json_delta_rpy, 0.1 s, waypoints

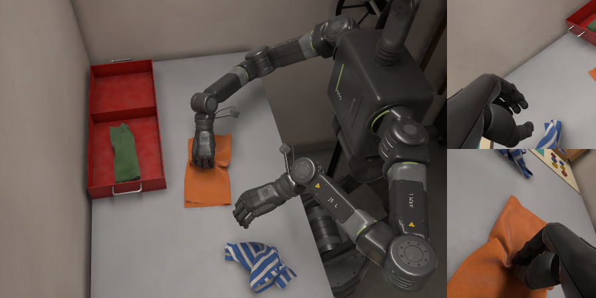R 476 -56 19, 0 3 -100, 18 98 3, 0, tips 15 39 124, 21 49 125, 5 47 125, -12 47 122, -28 49 109. L 408 254 193, 21 1 -98, -97 -9 -21, 21, tips 15 -28 124, 21 -64 125, 4 -65 125, -12 -65 122, -28 -67 109. Base. Camera 572 825 1234, -10 -61 -79, -99 16 0

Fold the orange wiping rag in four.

{"right": {"position": {"x": 0.1, "y": 0.0, "z": 0.0}, "grip": 0.24, "thumb": {"thumb_x": 0.0, "thumb_y": -19.5, "thumb_z": 0.5}, "index": {"index_x": 0.2, "index_y": 27.1, "index_z": 1.5}, "middle": {"middle_x": -1.1, "middle_y": 29.3, "middle_z": 1.5}, "ring": {"ring_x": -1.1, "ring_y": 29.2, "ring_z": 1.7}, "little": {"little_x": -1.3, "little_y": 26.8, "little_z": 2.2}}, "left": {"position": {"x": -0.3, "y": -0.1, "z": 0.2}, "rotation": {"roll": 0.5, "pitch": 0.7, "yaw": -0.1}, "grip": 0.23, "thumb": {"thumb_x": 0.0, "thumb_y": -0.1, "thumb_z": 0.0}, "index": {"index_x": 0.0, "index_y": 0.1, "index_z": 0.0}, "middle": {"middle_x": 0.4, "middle_y": -0.2, "middle_z": -0.2}, "ring": {"ring_x": 0.0, "ring_y": -0.1, "ring_z": 0.0}, "little": {"little_x": -0.4, "little_y": -0.1, "little_z": 0.3}}, "base": {"forward": 0.1, "left": -0.1, "turn_left": 0.0}}
